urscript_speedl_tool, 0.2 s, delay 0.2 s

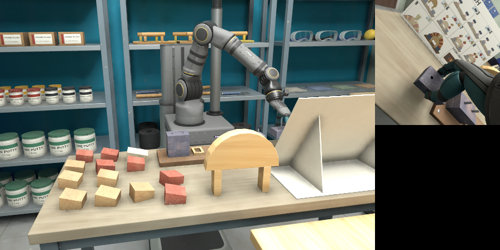R 359 354 1053, 0 100 0, 25 0 -97, 44, tips 13 11 105, 17 68 105, 3 68 105. Base. Camera 423, 0 30 95, 100 1 0

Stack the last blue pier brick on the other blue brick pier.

speedl(in_tool([-0.054, 0.006, -0.085, 0.00, 0.00, 0.00]), a=5)
rq_move(163)
set_thumb([0.000, 0.000, 0.000])
set_index([0.000, 0.000, 0.000])
set_middle([0.000, 0.000, 0.000])
set_base([0.000, 0.000, 0.00])
